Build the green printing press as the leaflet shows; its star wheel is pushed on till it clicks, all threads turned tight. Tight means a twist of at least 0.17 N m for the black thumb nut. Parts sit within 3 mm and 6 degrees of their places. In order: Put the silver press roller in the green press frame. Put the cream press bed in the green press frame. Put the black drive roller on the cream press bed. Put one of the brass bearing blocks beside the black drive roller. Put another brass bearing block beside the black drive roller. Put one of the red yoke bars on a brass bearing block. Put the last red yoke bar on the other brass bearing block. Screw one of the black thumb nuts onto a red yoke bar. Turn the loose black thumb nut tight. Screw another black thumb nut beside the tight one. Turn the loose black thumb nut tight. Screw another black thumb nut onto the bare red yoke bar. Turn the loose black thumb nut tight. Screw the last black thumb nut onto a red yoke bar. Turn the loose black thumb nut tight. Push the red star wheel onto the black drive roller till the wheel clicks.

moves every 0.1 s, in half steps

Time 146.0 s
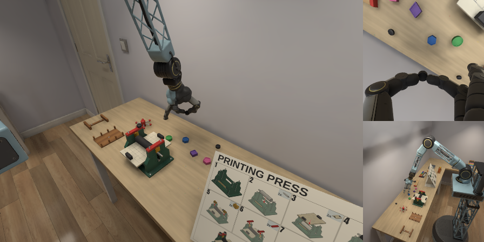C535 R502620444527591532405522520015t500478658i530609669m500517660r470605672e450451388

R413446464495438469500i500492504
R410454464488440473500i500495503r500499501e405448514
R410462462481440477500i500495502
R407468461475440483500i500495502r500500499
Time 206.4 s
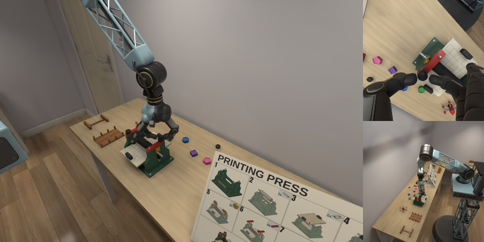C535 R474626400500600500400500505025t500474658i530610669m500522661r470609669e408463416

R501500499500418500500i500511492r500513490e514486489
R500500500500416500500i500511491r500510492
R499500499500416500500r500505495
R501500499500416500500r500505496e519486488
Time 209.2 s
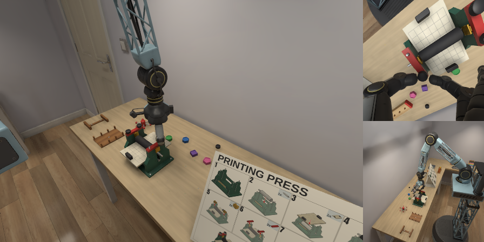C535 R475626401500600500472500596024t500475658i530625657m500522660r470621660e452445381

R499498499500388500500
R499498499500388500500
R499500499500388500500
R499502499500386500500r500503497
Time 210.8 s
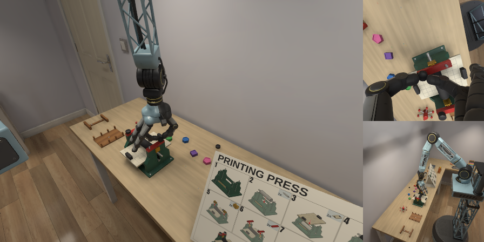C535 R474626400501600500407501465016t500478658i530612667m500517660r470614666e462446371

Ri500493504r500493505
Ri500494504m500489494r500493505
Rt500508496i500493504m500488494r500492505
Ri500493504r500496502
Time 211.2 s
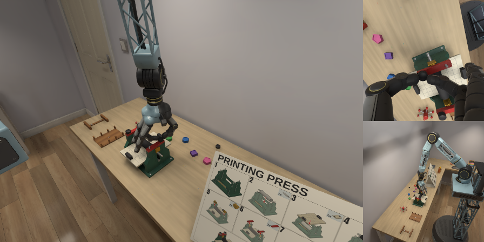C535 R474626400501600500406501465015t500478658i530605671m500517660r470607671e462446371

R500500500500532500500i500496502
R500500500500578500500i500497501r500498501
R500500500500610500500i500497501r500496502
R500500500501618501500
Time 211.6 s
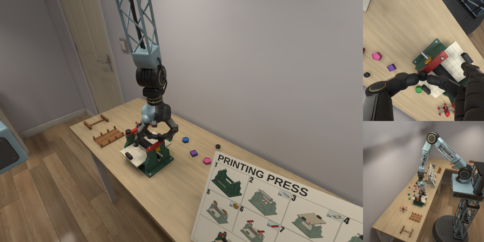C535 R475626400501600500401501512015t500478658i530598675m500517660r470601674e459445374

R500500500501618501500i500497501r500496502
R500500500500620500500
R500500500500620500500e471500531
R500500500500618500500
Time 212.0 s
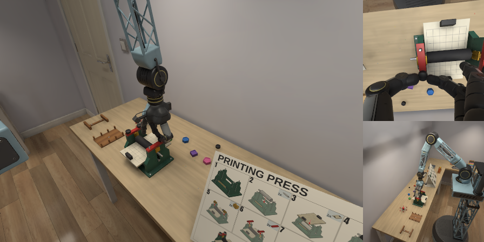C535 R475626400500600500447500585015t500478658i530595676m500517660r470598675e454445379

R501500499500618500500
R501500499500620500500
R499500499500620500500
R500500497500618500500
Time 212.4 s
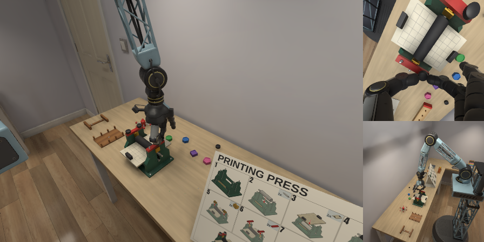C535 R475626400500600500533500594015t500478658i530595676m500517660r470598675e449445384

R499500499500618500500
R499500499500618500500
R499500499500618500500e461508535
R499500499500618500500
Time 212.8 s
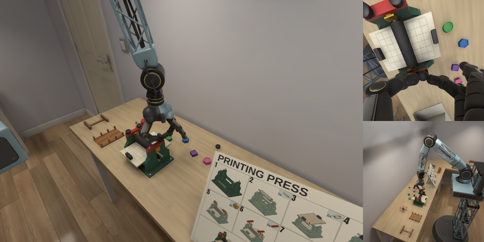C535 R475626400500600501590500544015t500478658i530595676m500517660r470598675e442447390

R499500499500614500500
R499500499500606500500e451514542
R499500499499602499500
R499500499499598499500
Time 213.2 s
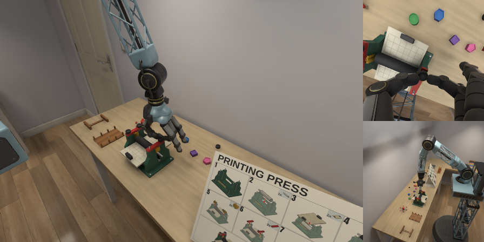C535 R475626400500600501589501455015t500478658i530595676m500517660r470598675e432450399

R499500499500594500500
R499500499500592500500
R500500500500590500500
R499500501499588499500e461520529
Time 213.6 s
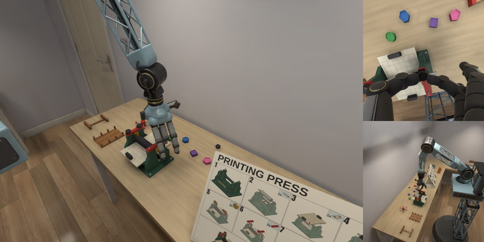C535 R475626400500600501539501408015t500478658i530595676m500517660r470598675e425453405

R500500500500586500500
R500500500500584500500e466520525
R500500500500584500500
R500500500500584500500
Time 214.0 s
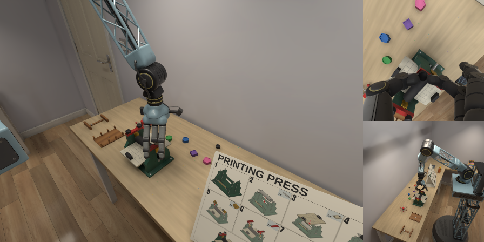C535 R474626400500600501477501403015t500479658i530595676m500517660r470598675e418457410

R500500500500584500500
R500500500500584500500e471518519
R500500500500586500500
R500500500500584500500
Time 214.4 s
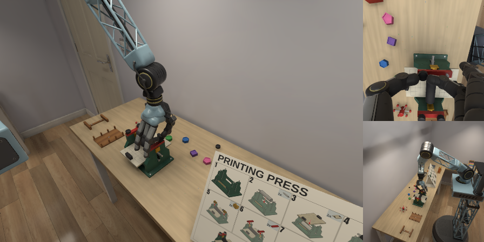C535 R474626400500600500424501435015t500478658i530595676m500517660r470598675e413460413

R500500500500584500500e480516514
R500500500500582500500
R500500500500580500500t500506497m500490495r500499500e461534526
R500500500500560500500t500503499m500496498e457536528
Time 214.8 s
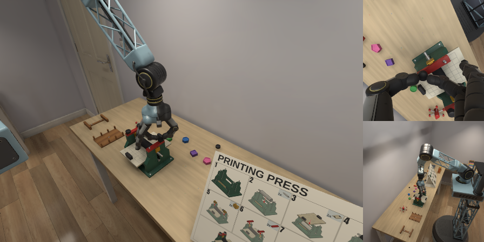C535 R474627400500600500400500491015t500479658i530595676m500517660r470597676e407465417

R500500500500532500500t500499500m500500501r500501500
R500500500500512500500m500501500r500501500
Rt500499500m500502500
Rt500498500
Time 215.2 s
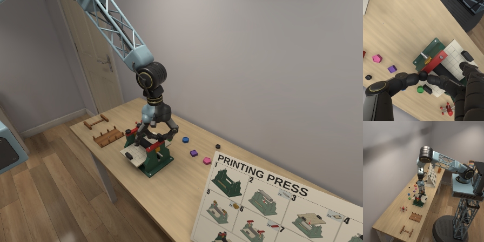C535 R474626400500600500400500506017t500478658i530595676m500518661r470598675e404467419

Rt500497500i500502499m500503500r500501499
Ri500515492m500504500r500514492
R501500499500490500500i500517491r500520487
R500500500500460500500i500516490r500520486e506500497
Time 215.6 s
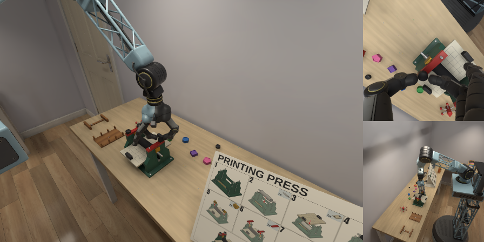C535 R474627400500600500400500505022t500476658i530603672m500521661r470606671e405467419

R500500500500432500500i500515490
R500498497500420500500i500513490r500508493e510490493
R500498497500418500500r500505496
R499500499500418500500i500503497
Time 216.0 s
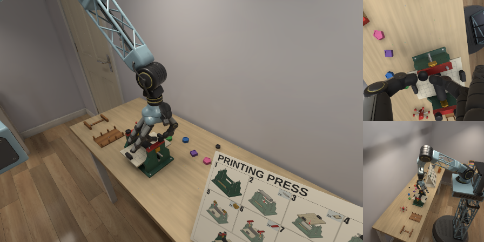C535 R474626400500600500413500451024t500475658i530621660m500522661r470623659e407465417

R501500499500418500500i500505496e513490493
R503500497500420500500i500503497
R500500500500420500500i500504496
R500500500500418500500
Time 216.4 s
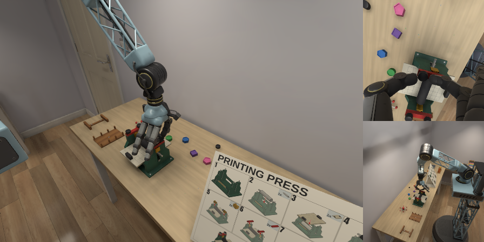C535 R475627400500600500457500410024t500475658i530623658m500522661r470624657e410463415

R501500499500416500500r500500499e513490490
R501500499499416499500
R500500500499416499500r500501499
R500498500500416500500e520484486
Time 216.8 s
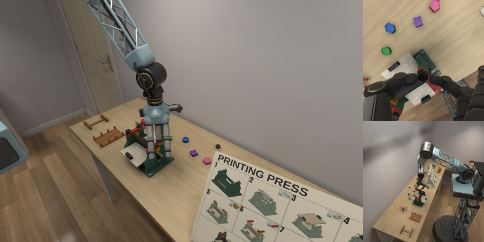C535 R475627400501600500518500402024t500475658i530625656m500522661r470624657e414460413

R504500499500416500500
R501500501500416500500
R500500500500416500500e523486483
R500500500500416500500
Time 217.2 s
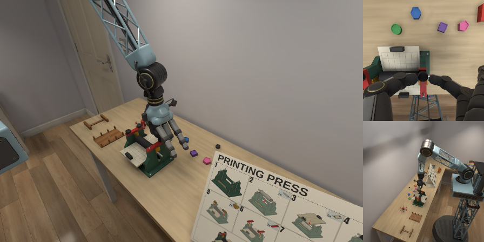C535 R475627400501600500573500431024t500475658i530625656m500522661r470625657e418457410

R500500500500414500500
R501498501500412500500
R501500499500412500500e530486479
R500500500499412501500
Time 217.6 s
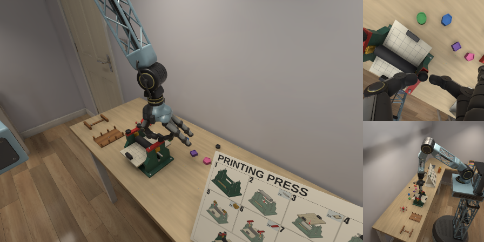C535 R475627400501600501599500490024t500475658i530625656m500522661r470625657e425453405

R499500501499408501500
R500500503500406500500
R500500500500404500500
R500498500500400500500e539484465
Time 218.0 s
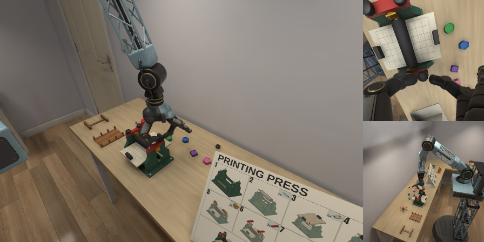C535 R475627400500600500583500556024t500475658i530625656m500522661r470625657e433450399

R499498501500394500500
R497500500500390500500
R499500499500388500500
R499500499499388501500
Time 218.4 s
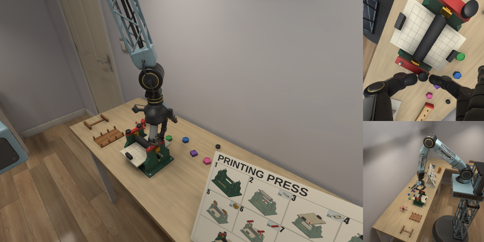C535 R475626400500600500515500599024t500475658i530625656m500522661r470625657e442447390

R499500501499388501500e530496474
R499500501500388500500
R499500499500388500500
R500500497500388500500e524496476
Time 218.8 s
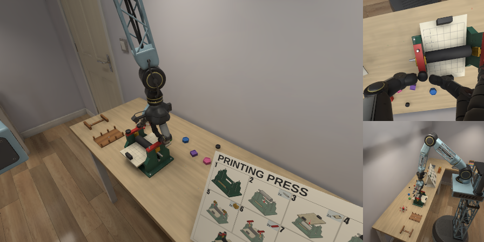C535 R474627400500600500436500577024t500475658i530625656m500522661r470625657e448446384

R499500499500388500500
R499500499500386500500
R500500497500386500500t500503499m500497499
R500500497500388500500t500506499m500494499
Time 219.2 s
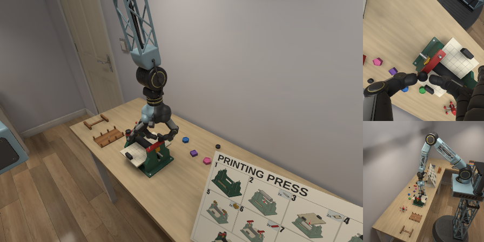C535 R474627400501600500400501502023t500475658i530625656m500522661r470625657e454445379

R499500499500400500500t500505500e517500483
R500498500500440500500t500504500m500495500
R499500499499480501500t500499499m500499500
Rt500505497i500496503m500491496r500496503
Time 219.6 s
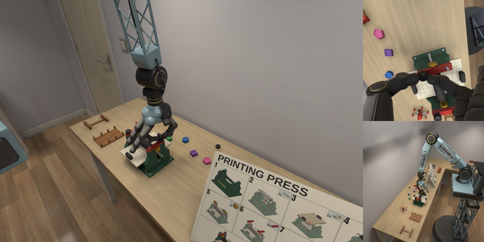C535 R475626400500600500410500455016t500478659i530625656m500517660r470625657e456445377

R500500500500502500500t500510493i500493506m500483490r500493506
R500500500500512500500t500515491i500493506m500478486r500493506
R500500500500550500500i500492506r500492506
R499500501500590500500t500516491i500492506m500476485r500492506
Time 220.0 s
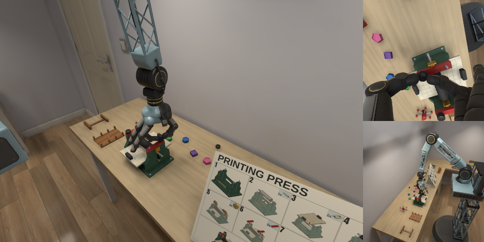C535 R474627400500600500405500470015t500478658i530617663m500517660r470617663e456445378

R499500501500610500500i500492506r500492506
R501500501500612500500i500492505r500492505
R501500501500610500500i500492505r500492505e474502525
R501500501500610500500i500492505r500492505
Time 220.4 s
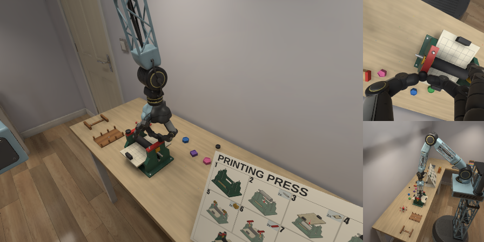C535 R474626400500600500413500549015t500478658i530607670m500517660r470607670e451445382

R500500500500610500500i500492505r500492505
R501500499500610500500i500492504r500492504
R501500499500610500500e471504528
R501500499500610500500i500495502r500496502
